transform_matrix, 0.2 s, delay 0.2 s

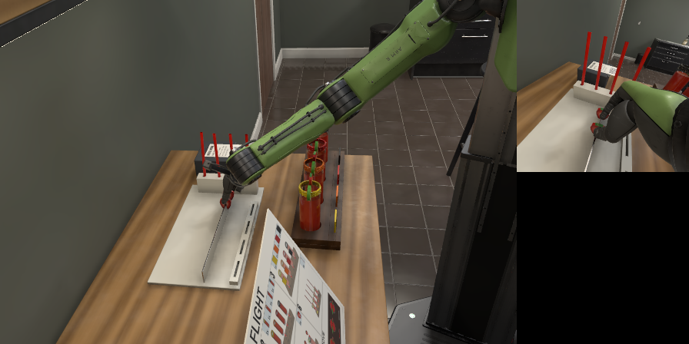R 330 -644 910, 9 -37 -92, -94 -35 5, 9, tips 15 30 125, 15 64 126, 7 43 74, -10 40 66. Base. Camera 1139 -11 1644, -70 -46 -55, -51 86 -6
matrix: 0.343 -0.935 0.087 0.330 -0.859 -0.350 -0.372 -0.644 0.379 0.053 -0.924 0.910; gripper: 0.009; thumb: 0.015 0.030 0.125; index: 0.015 0.064 0.126; middle: 0.007 0.043 0.074; ring: -0.010 0.040 0.066
base: 0.000 0.000 0.000

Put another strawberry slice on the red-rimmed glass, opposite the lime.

matrix: 0.349 -0.934 0.072 0.330 -0.874 -0.353 -0.333 -0.644 0.337 0.053 -0.940 0.900; thumb: 0.015 0.029 0.125; middle: 0.006 0.043 0.073
base: 0.000 0.000 0.001
